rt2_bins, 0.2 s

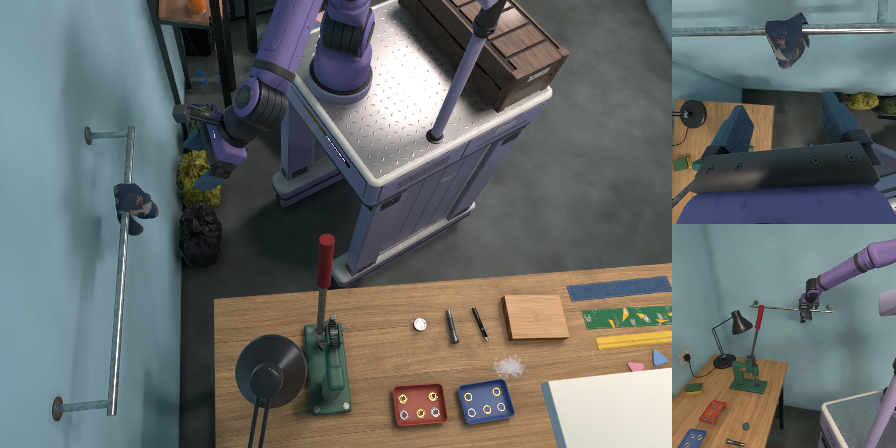R 771 204 1268, 66 -15 -74, -24 -97 -1, 85. Camera 914 768 2144, -31 -33 -89, -84 53 10

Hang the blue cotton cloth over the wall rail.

1 128 128 128 128 128 128 24
